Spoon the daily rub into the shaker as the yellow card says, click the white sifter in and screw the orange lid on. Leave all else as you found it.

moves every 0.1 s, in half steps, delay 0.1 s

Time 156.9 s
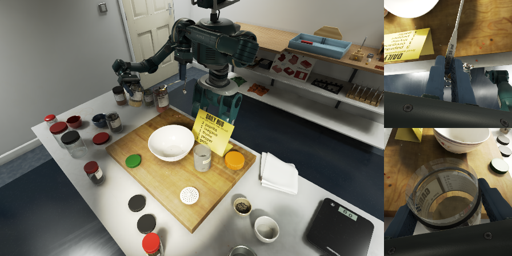C542 R424650487553545428441457431073e423656589 L484623478491596474454519587010e548578444

R562454453460520530500 L511496612526474511500
R563458451460520530500 L511496590520480509500
R568462450461518529500 L510498556514488507500
R572466452465516527500e555544473 L505500528509494504500
R569474463472514520500
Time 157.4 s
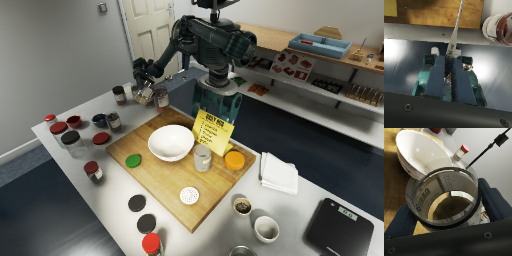C542 R441638474528525407449422464073e432665588 L487622501487599489438501578010e540575448

R563482475481510514500 L499500502
R548492490
R532500500
R515502503499500502500
hold
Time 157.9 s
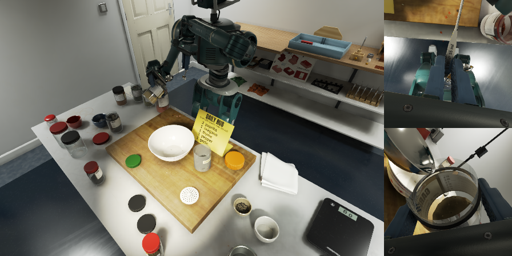C542 R454635470520516403454414476073e444672583 L487623501487599490438500578010e540575448

hold
R500500500
hold
hold
hold
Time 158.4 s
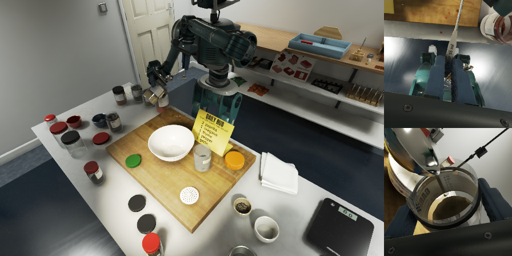C542 R455635470520516403455414477073e444673583 L487623501487599490438500578010e540575448

hold
R502496501495500507500 L498498499503500495500
R502494501489500512500 L495496497507500490500e497502501
R503490502481500524500 L488496492515500481500
R503484502474500531500 L485494487520500475500
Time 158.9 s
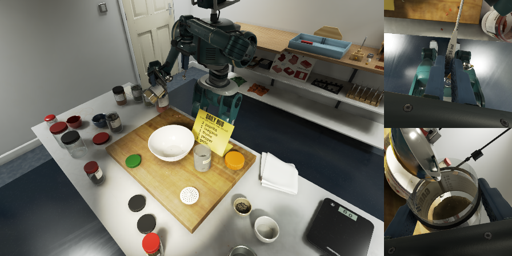C542 R455635470519512403460410481073e444673584 L486622501492599494438500578010e540576448

R503484502474500531500 L478492482522500471500
R502490501479500527500 L473490479522500471500
R500492500486500517500 L465490473521500473500
R500496500493500507500 L461492468519500476500e468502515
R500498500498500503500 L459496467514500483500e475486519
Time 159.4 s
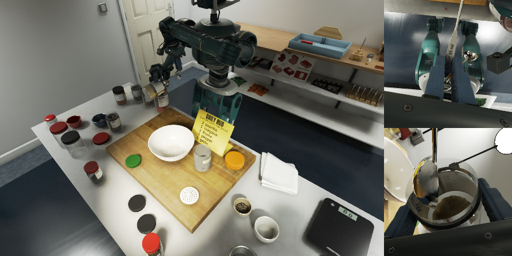C542 R455631471518498402482402499073e443673588 L479620495518597515438500578010e533581449

L463498469510500490500e478482519
L466502472503500495500e483482518
L468506476499500502500e487490513
L471510478497500505500e487500508
L475512480494500505500
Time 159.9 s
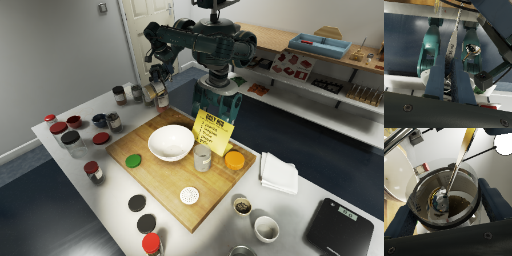C542 R455632471518498402483402499073e443673589 L470620487524595520438499578010e527578453

R500500500501500498500 L480514484492500509500
L486514488492500512500
R502502501502500497500 L496516495490500515500
R502502501505500493500 L502516501487500515500
R502504501506500492500 L505514506487500515500
